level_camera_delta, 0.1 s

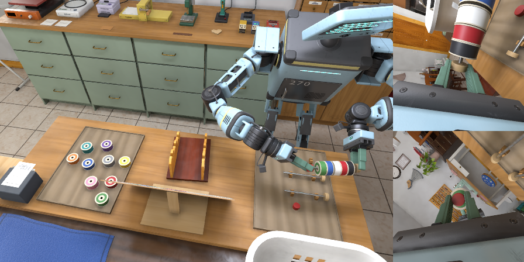R 389 749 526, 86 29 -42, 1 82 57, 25. L 567 749 525, -19 40 -90, -2 91 41, 30. Base. Camera 955, 0 73 68, 100 0 0

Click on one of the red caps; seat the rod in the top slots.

R500500500500500500476 L495499500500500501470 B500500500
